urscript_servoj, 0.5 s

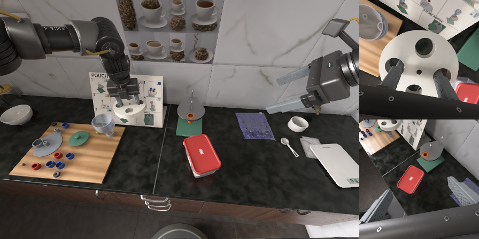R joints 112 67 -68 138 -74 19 -64, 427 -261 466, 41 49 -77, 83 -55 9, 110. L joints 108 21 -115 84 -72 15 -18, 606 207 269, 7 2 -100, 17 -99 0, 58. Torso joints 865. Base. Camera 129 -2 708, 66 -1 -75, -1 -100 0
servoj([1.9509, 1.1713, -1.1809, 2.4071, -1.2895, 0.3369, -1.1202]) # right
rq_move(0) # right
servoj([1.8908, 0.3618, -2.0064, 1.4665, -1.2637, 0.2577, -0.3072]) # left
rq_move(120) # left
set_torso([0.865])
set_base([0.000, 0.000, 0.0000])

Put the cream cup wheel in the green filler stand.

servoj([1.9509, 1.1733, -1.1805, 2.4079, -1.2891, 0.3378, -1.1210]) # right
servoj([1.8924, 0.3618, -2.0055, 1.4685, -1.2649, 0.2579, -0.3054]) # left
rq_move(209) # left
set_base([0.000, 0.000, -0.0191])
